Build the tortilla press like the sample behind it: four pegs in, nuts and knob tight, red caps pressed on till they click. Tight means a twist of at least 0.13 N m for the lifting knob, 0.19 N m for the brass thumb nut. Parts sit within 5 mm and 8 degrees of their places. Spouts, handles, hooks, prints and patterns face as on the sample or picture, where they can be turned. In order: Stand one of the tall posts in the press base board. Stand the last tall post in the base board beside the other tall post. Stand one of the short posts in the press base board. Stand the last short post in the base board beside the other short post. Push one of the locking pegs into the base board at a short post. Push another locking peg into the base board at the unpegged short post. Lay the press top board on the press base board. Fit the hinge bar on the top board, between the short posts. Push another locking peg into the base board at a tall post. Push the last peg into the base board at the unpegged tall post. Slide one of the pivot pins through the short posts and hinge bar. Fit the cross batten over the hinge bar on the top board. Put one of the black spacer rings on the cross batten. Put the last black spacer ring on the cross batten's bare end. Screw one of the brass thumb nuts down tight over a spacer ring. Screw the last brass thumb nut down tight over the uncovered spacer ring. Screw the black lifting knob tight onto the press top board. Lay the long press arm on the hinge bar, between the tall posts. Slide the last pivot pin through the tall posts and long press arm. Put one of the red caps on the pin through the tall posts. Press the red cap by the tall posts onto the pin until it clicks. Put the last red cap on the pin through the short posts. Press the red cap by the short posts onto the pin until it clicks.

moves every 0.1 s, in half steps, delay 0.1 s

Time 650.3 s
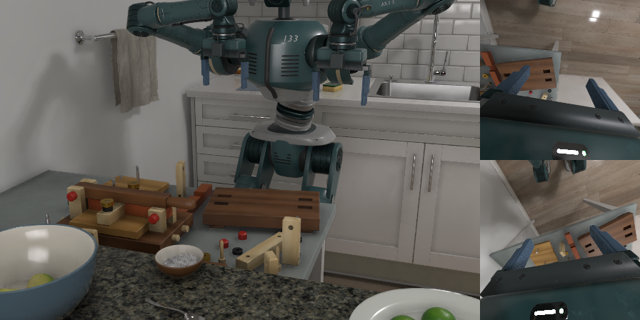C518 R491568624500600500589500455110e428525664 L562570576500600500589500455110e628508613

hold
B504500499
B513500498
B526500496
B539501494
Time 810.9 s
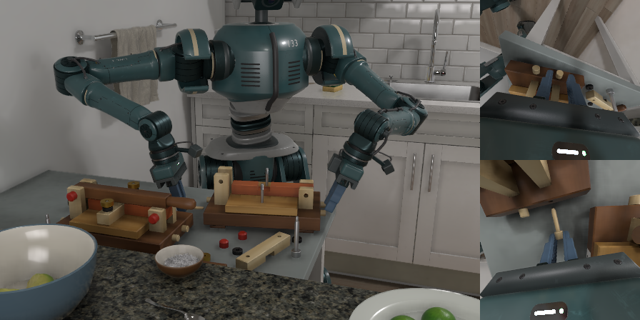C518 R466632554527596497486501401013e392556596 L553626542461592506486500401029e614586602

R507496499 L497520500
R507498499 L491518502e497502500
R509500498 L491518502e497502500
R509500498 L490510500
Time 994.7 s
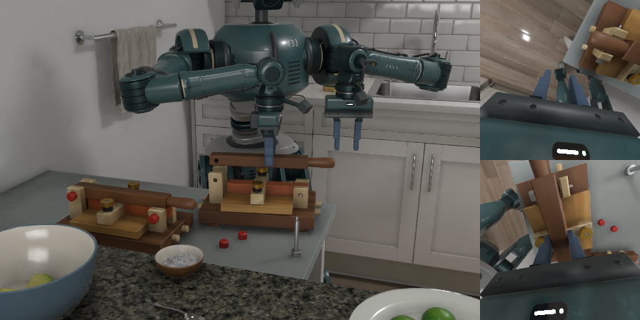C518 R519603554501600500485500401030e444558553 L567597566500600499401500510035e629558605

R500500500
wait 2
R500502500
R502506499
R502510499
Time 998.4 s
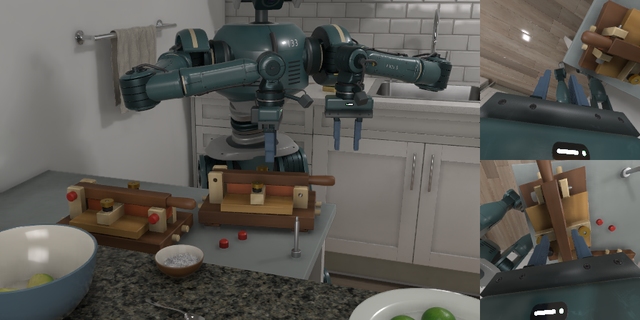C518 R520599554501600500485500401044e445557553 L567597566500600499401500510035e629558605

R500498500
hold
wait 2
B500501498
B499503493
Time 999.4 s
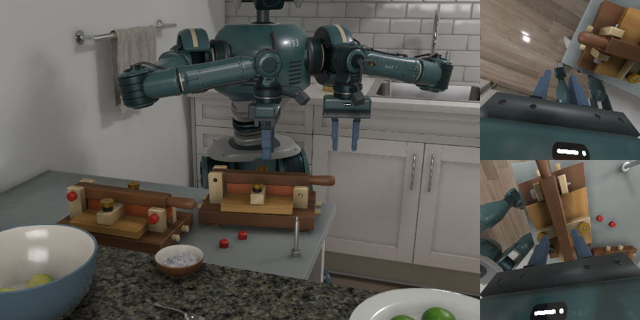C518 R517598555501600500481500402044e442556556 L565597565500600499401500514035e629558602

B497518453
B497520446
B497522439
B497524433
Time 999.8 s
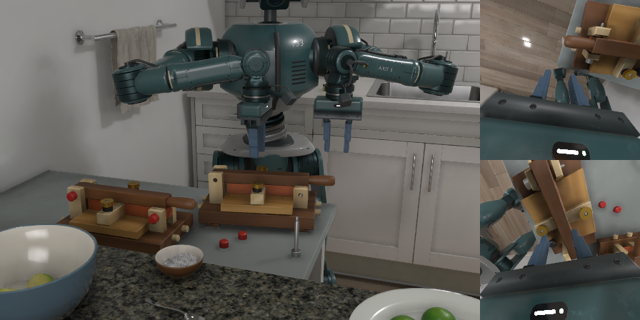C518 R511598558501600499468500405044e436556570 L559597562500600499404500527035e627558590

B497526428
B497528424
B497529421
B497530419
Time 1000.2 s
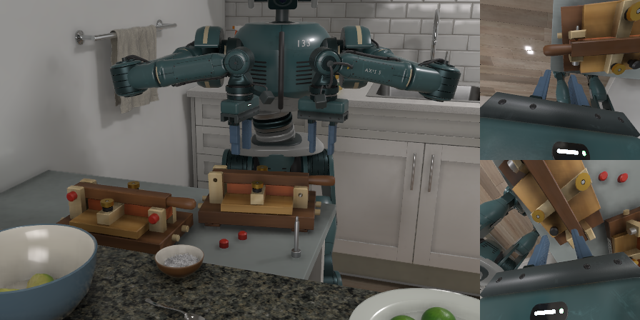C518 R501598565501600499449500414044e431556592 L549597559500600499412500547035e621558572

B497530416
B497531415
B497531414
B497531415
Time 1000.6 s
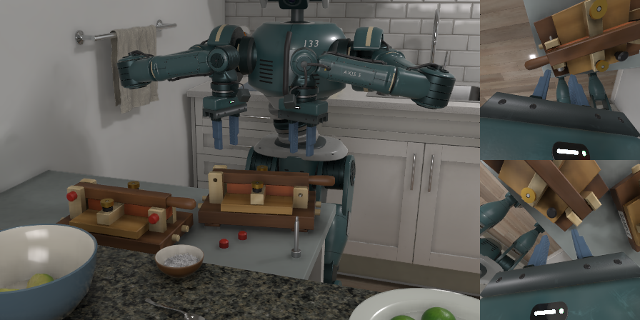C518 R491598576501600499429500429044e430556618 L536597558500600499425500567035e610558553

B497531417
B497530419
B497529422
B497527426
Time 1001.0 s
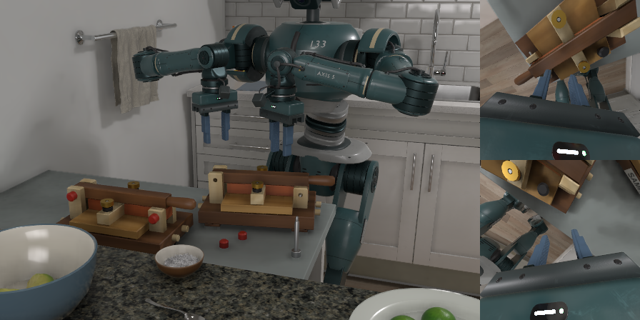C518 R484598589501600499413500451044e438556650 L523597560500600499447500584035e590558534

B498525431
B498523436
B497521441
B497519448
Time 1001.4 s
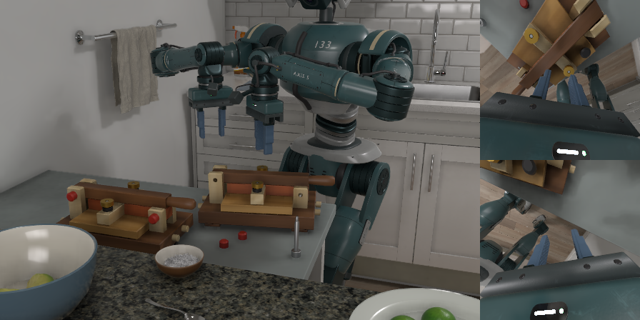C518 R482598599500600499405500467044e445556665 L514597563499600499462500593035e578558526

B498517455
B498514463
B498511470
B499507478
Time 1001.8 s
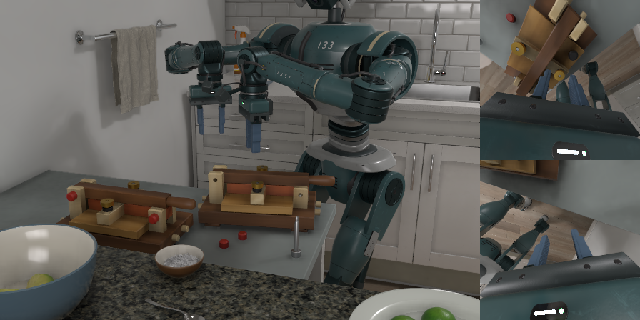C518 R481598607500600499402500481044e454556677 L508597567499600500475500597035e566558522

B500504487
hold
hold
hold
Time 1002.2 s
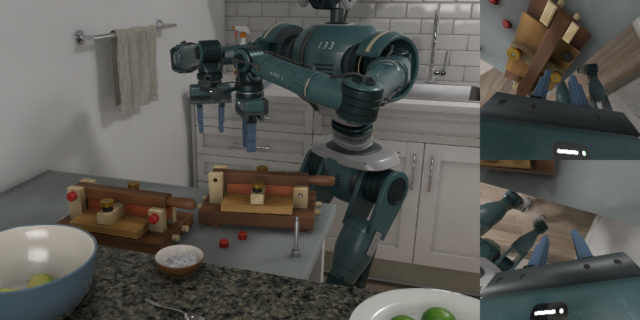C518 R481598610500600499401500485044e457556681 L506597568499600500480500598035e562558521

hold
L500500497500498500493
L506500485500494500500
L512500467500486500500
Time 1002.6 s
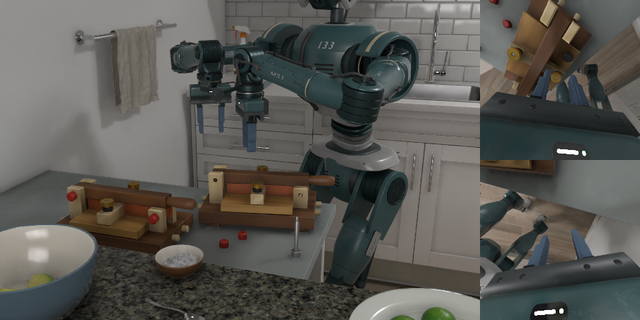C518 R481598609500600499401500485044e457556680 L506597568499600500479500598032e563558521

L519498450500478500500
L524498437500472500500
L528500429500470500500
L530500425500468500500
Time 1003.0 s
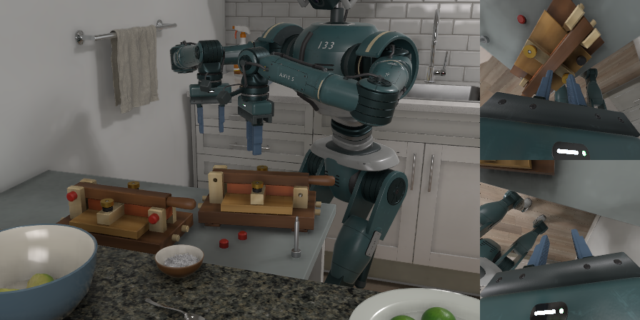C518 R481598609500600499401500485044e457556680 L510597559499600500465500594028e571558517

L529498424500468500500
L529498424500468500500
L529498424500468500500
L529498424500466500500
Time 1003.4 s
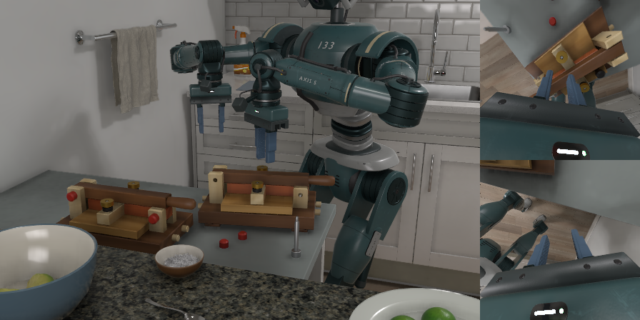C518 R481598609500600499401500485044e457556680 L517597541499600500442500582028e587558513

L529498424500466500500
L529500424499468498500
L530502422499468498500e544488498
L530504422500468500500
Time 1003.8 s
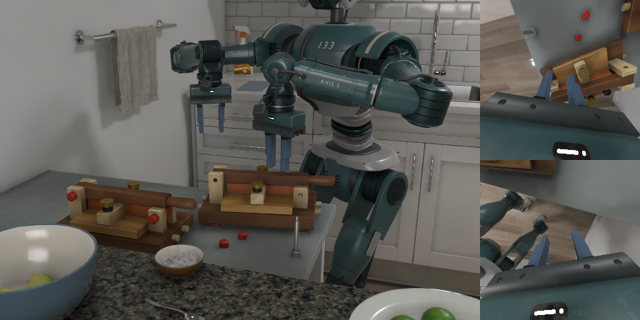C518 R481598609500600499401500485044e457556680 L522597526499600500426500567028e595557512

L530510422500468500500
L530518422500472500500
L527528431500480500500
L521534445500488500500
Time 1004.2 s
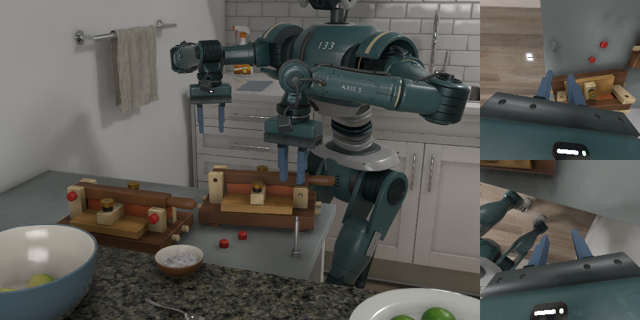C518 R481598609500600499401500485044e457557680 L529599510499600500413499549028e603556513

L512532467
L504526486
L502516496
hold
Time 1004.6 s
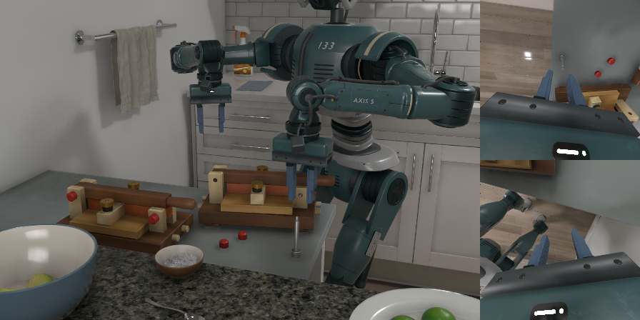C518 R481598609500600499401500485044e457557680 L532605502499600500410499544028e606558513

hold
hold
L495512504498500501500
L492526503
L492536503
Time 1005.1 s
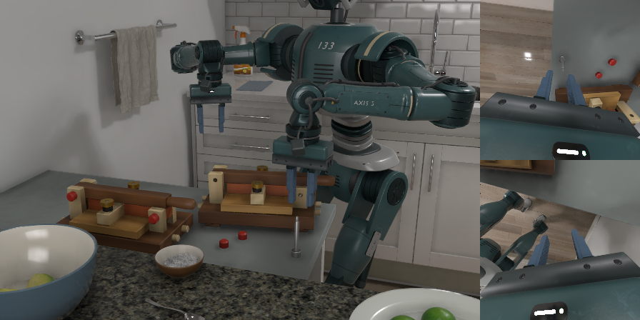C518 R481598609500600499401500485044e457557680 L531607502499600500410499544028e606558513

L494538502
L497540502499500498500
L498538501
L500532500
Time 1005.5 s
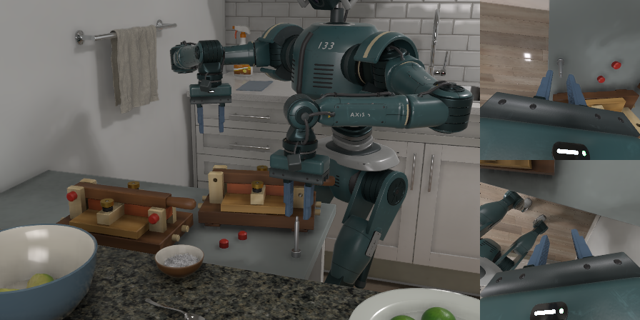C518 R481598609500600499401500485044e457557680 L530615502499600499410500544028e605561513

L499524498
L500514500
L500506500
hold
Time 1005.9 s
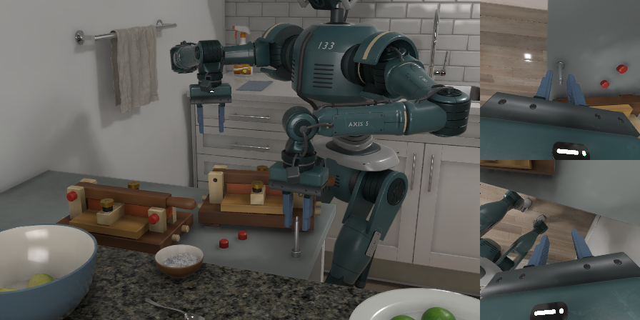C518 R481598609500600499401500485044e457557680 L530620502500600499410500544028e605563513

L500500500500500500472
hold
hold
hold
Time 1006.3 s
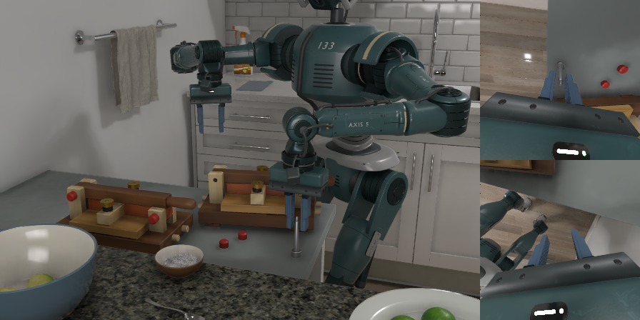C518 R481598609500600499401500485044e457557680 L530620502500600499410500544015e605563513

hold
hold
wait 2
R503496485495496497495 L500480500
R505490468488494491500 L498456501501500502500
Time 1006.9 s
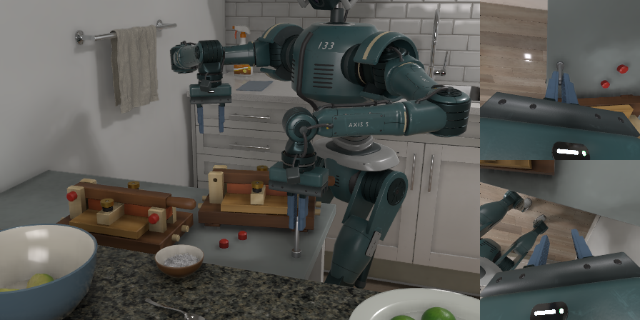C518 R481598609500600498401500485044e457557680 L530620503500600499410500544009e605563513

R508484453480490488496 L491438507507500505500
R510480441476488486500 L482434516515500509500
R511478433473486485500 L475438523521500514500e499482498
R511476427470486485500 L473446524525500519500
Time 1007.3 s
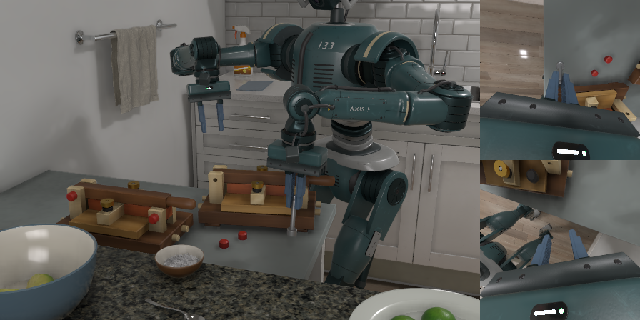C518 R483594599510598484403506477036e457558678 L528607505495600506411493544009e604560513

R511476427468484485500 L473454527528500519500
R513476429468484485500 L471456528528500519500
R511474430468486485500 L468458530528500519500
R510474429467488488500 L468458530528500519500
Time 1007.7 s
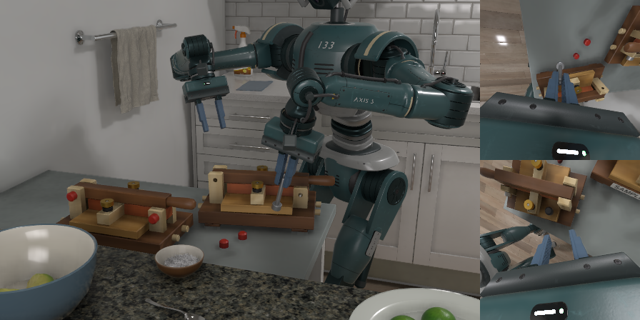C518 R485589583524591465407510464036e458561674 L522597511481595525413472541009e604558513

R510474429466488489500 L470458529528500519500
R513474429466488489500 L470456529528500519500
R513474429466488489500 L468458530528500519500
R513476429467488490500 L468458530529500518500
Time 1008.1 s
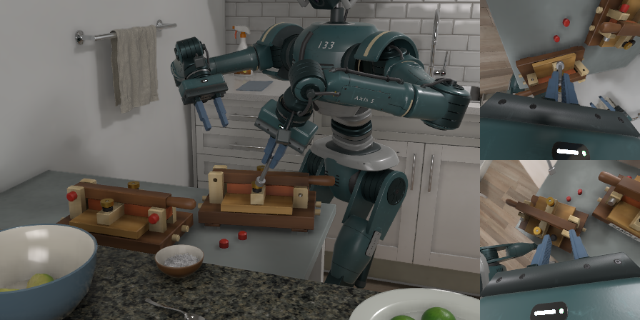C518 R487583568535577447412508453036e460566669 L515588517469585544418453533009e603559513

R513478426467490490500 L468458530529500518500
R515480425467492490500 L468456530528500519500
R517486428474494493500 L468456530521500517500
R519494434483496495500 L470458529514500512500e480494498
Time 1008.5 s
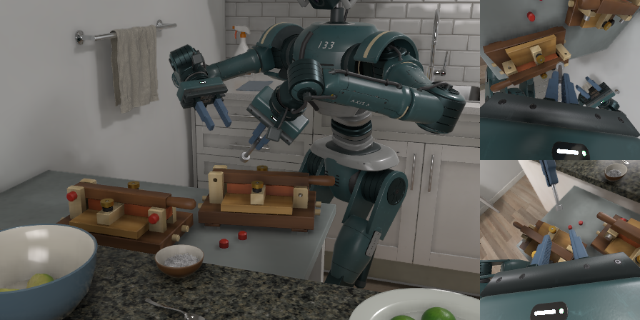C518 R490579553544561434416502446036e463572661 L508579523459569559426437522009e600561513

R517502451492498499500 L476468521
R512508470 L484480512504500502500
R504506486 L491490507
hold
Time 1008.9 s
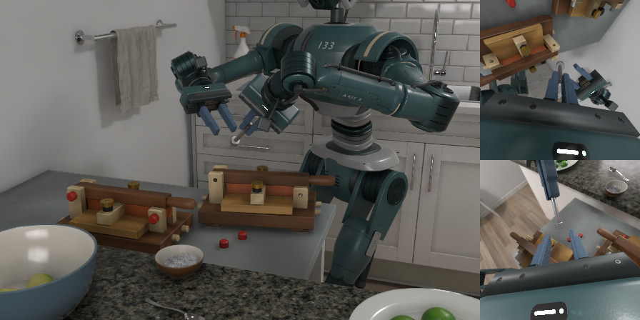C518 R493579543546557431417499444036e467573653 L504573528457565563428433519009e597560513

R500500500 L500498500
hold
hold
R500502500 L500500500
hold
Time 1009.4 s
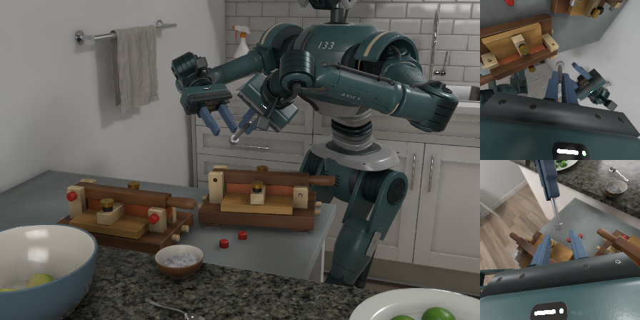C518 R493579543546557431417499444036e467573652 L504573528457565563428433519009e596560513

hold
R505504493
R509508488
R512514483501500502500
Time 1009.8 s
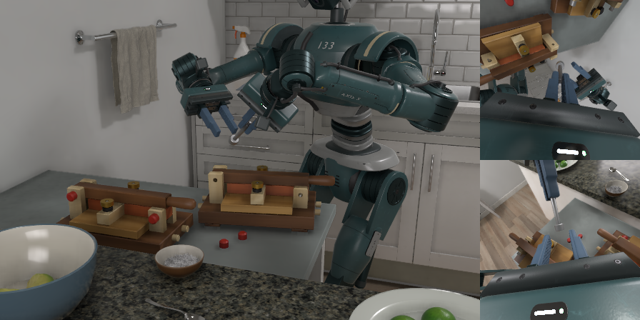C518 R494580542546557431417500444036e468574651 L504573528457565563428433519009e596560513

R512516483
R514514482
R512514483
R509512485
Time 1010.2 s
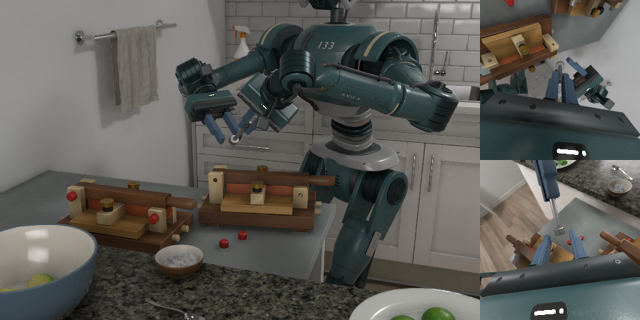C518 R497584538545557432417499444036e470574648 L504573528457565563428433519009e596560513

R505510491
R503504495
hold
hold
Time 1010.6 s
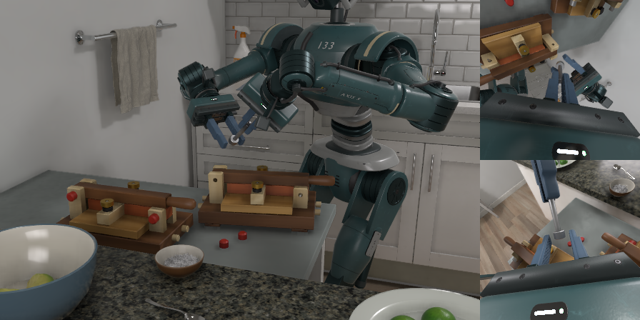C518 R498585537545557432417499445036e470575647 L504573528457565563428433519009e596560513

R500500500500500500495
hold
R500500500500500500495
hold
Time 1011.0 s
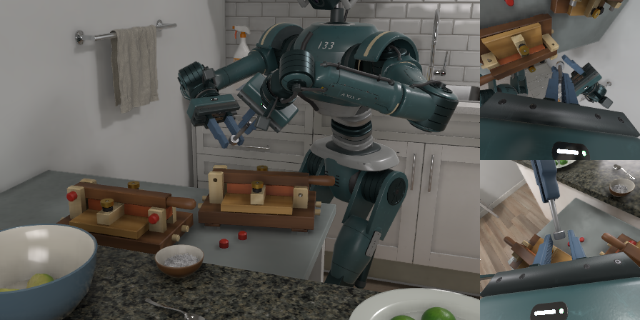C518 R498585537545557432417499445027e470574647 L504573528457565563428433519009e596560513

R500500500500500500495
hold
R500500500500500500495
hold
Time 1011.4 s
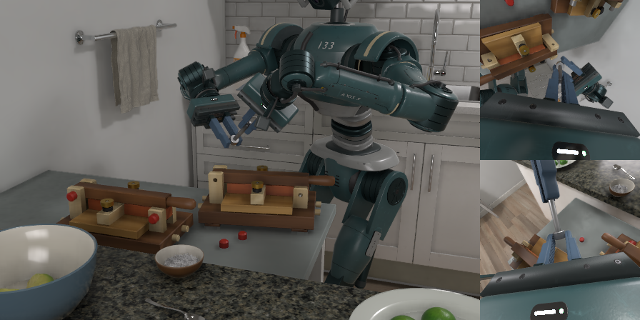C518 R498585537545557432417499445020e471574647 L504573528457565563428433519009e596560513

R500500500500500500495
hold
hold
L500500500500500500520
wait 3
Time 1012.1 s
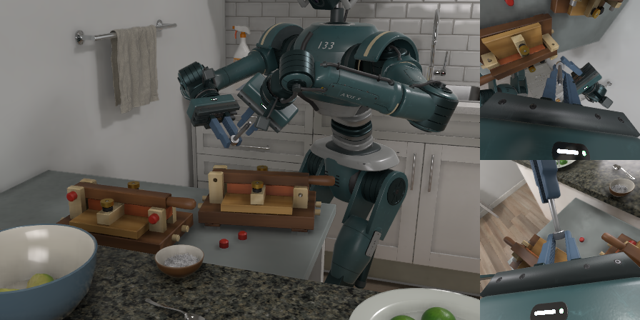C518 R498585537545557432417499445020e470575647 L504573528457565563428433519024e596560513

hold
hold
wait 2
R500500503 L510484484
R498500504 L521474468500500500513
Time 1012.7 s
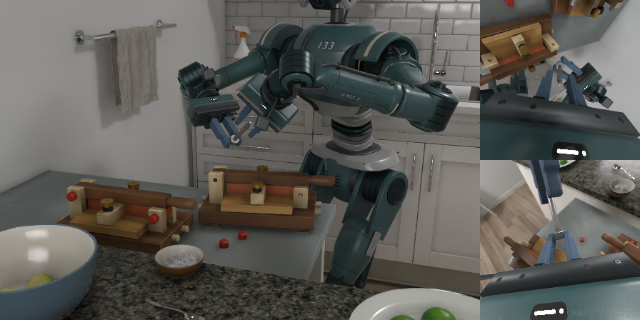C518 R498585537545557432417499445020e471574647 L504573528457565563428433519029e596560513

R497502505 L530486454502496496500
R497502505 L532516447506488488500
R495502507 L522556454513476474500
R495502507 L512586470518466465500
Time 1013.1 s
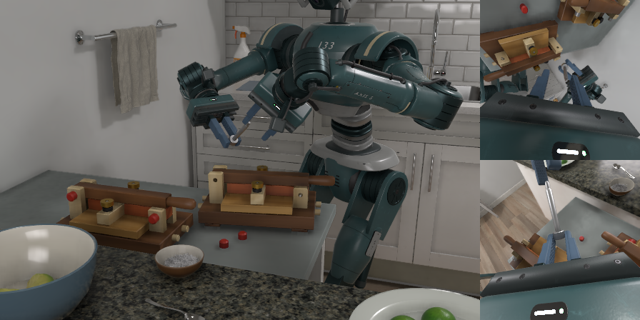C518 R497585538545557432417499445020e470575648 L510573518457565562423437513042e598559513

R495502507 L504602482522462460500e510514503
R497502505 L502604486522460460500e504516502
R498500504 L499602488521458458500
L497602492521456458500
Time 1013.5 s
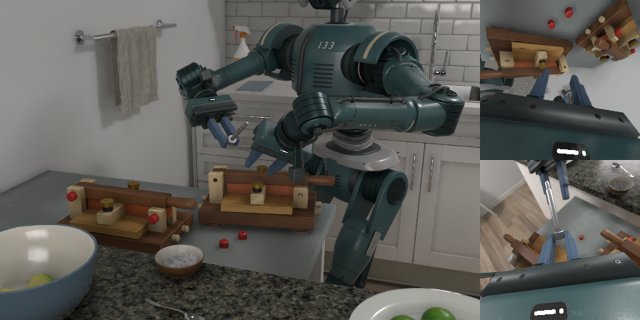C518 R496586539545557432417499445020e469575649 L510594514459568561409462481042e600562513

R498500501 L493602498522456460500
L492600503519460462500
L489590511513470472500
L487572516509480483500e482520504
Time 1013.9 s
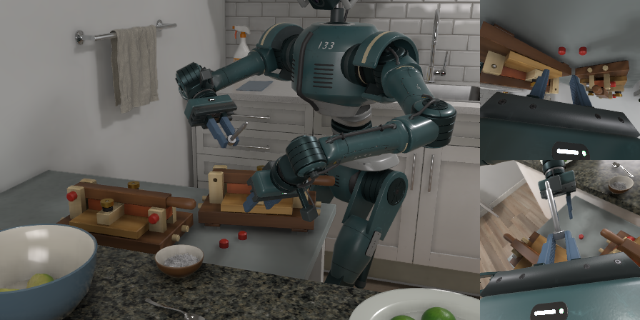C518 R496586539545557432417499445020e469575649 L509615514461570559413494450042e598568514

L487550516e488514504
L490528513e491506502
L496514508e498504501
L498504504
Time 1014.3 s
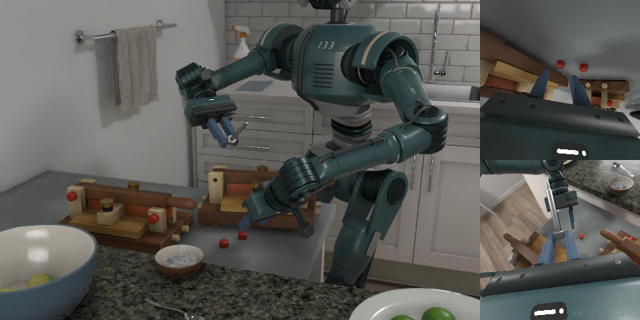C518 R496586539545557432417499445020e469575649 L507624517461570559416499445042e595572515

L498502501499500498500
hold
L500498500500500500500
hold
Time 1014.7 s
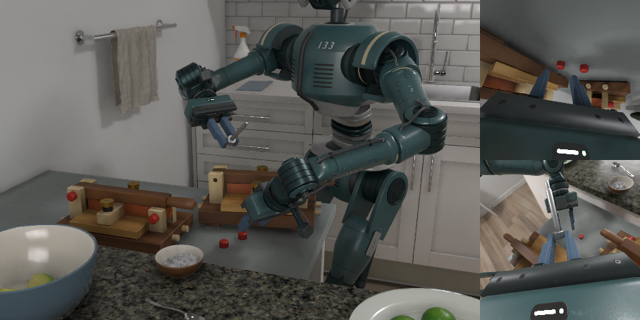C518 R496586539545557432417499445020e469575649 L506625517461571559416500445042e595572515

L500502500
L495508507
L490516513
L485522520
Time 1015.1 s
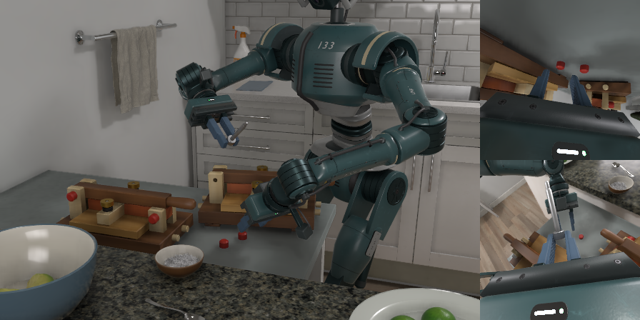C518 R496586539545557432417499445020e469575649 L506626518461571559417499445042e595572515

L483526524
L485526522
L488524520
L490518516
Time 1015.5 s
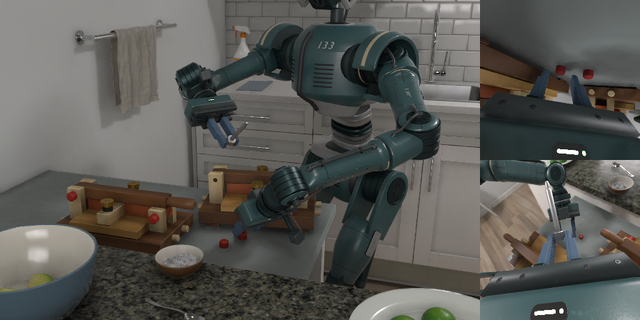C518 R496586539545557432417499445020e469575649 L502631522461571559416500445042e592575516

L491514512
L496508508
L500504503
hold
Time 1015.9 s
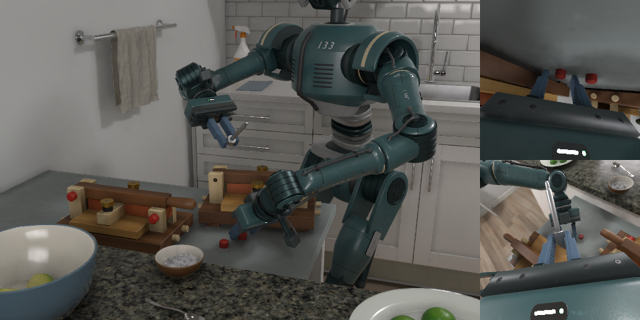C518 R496586539545557432417499445020e469575649 L501633524461571559416500445042e591577517

L500500500500500500460
hold
hold
hold
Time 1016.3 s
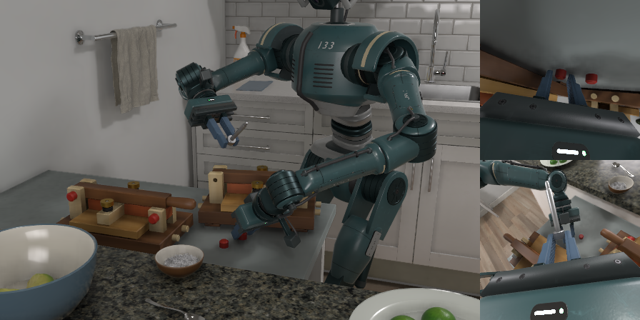C518 R496586539545557432417499445020e469575649 L501634524461571559416500445025e591577517

hold
hold
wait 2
R500488510507504499500 L500474500502498499500
R500480526514508502500 L498450501503494495500
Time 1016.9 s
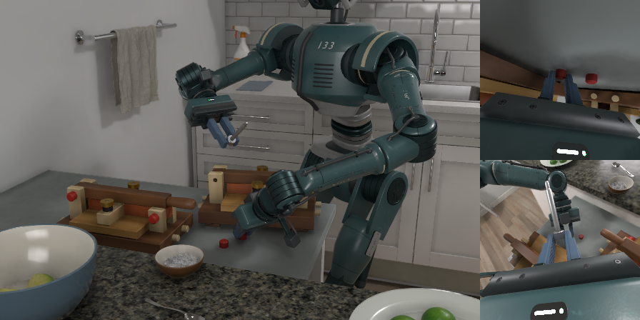C518 R496586539545558432417500445020e469575649 L501633525461571559417500445020e591577517

R499478547520514502500 L494440502514478476500
R497486564525518503500 L491448507528462458500e478470492
R495492575528520503500 L485458510533452446500
R495498581528522503500 L484466512533450441500
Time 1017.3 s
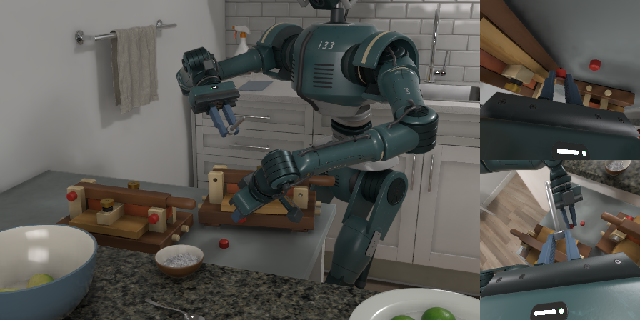C518 R496582552535571438410507457020e464568656 L499621526465571562436530429020e589570515

R497502584528522503500 L483472514532448437500
R496506585529524505500 L481474515530446435500
R497510584529524505500 L480476513528446435500
R496514582528526506500 L478478515528446435500e455476505
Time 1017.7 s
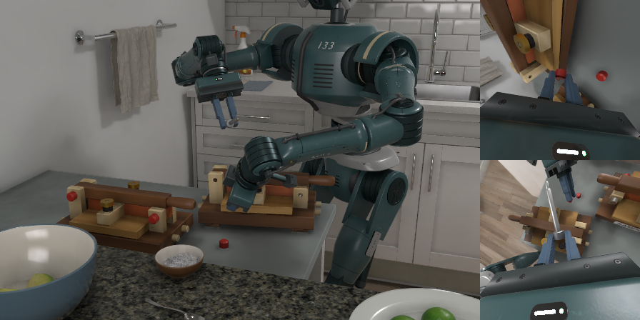C518 R495583568524582447404510473020e460563664 L496616528473571565480562424020e583568515

R496524579526526507500 L477480516525446435500
R495536575525526509500 L477480516524448433500
R495550565523528507500 L477482516521448433500
R495562555523528507500 L475484517519448431500
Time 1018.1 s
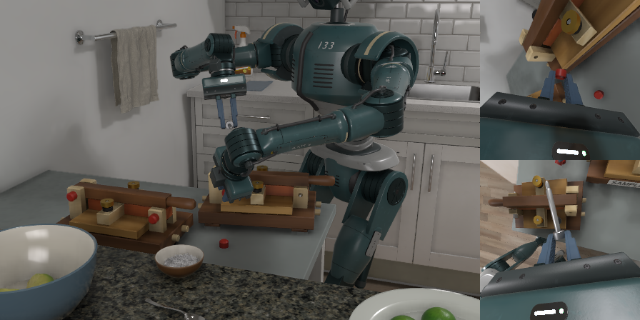C518 R494589584510591460401508494020e458560671 L491611532481570569540570441020e573564517

R497574541522526508500 L476488521517446431500
R497580528519522511500 L477492523514448430500
R498576514512516509500 L480500526511456440500
R499564506505508503500 L484508528510464451500e467494516
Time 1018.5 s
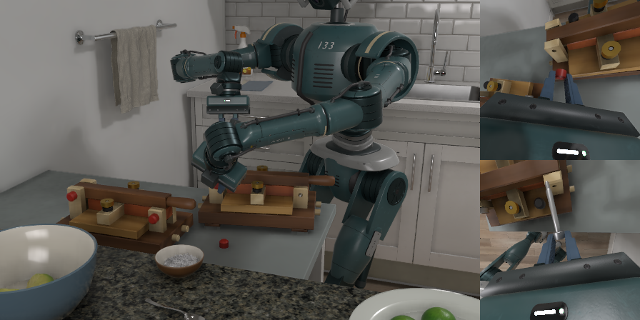C518 R493606592497596473401501514020e458564672 L486609537491569572589538475020e561561522

R498544501 L490516526505478471500
R500528500 L495518519502490486500
R500514500500500500500 L500514513
L501506504
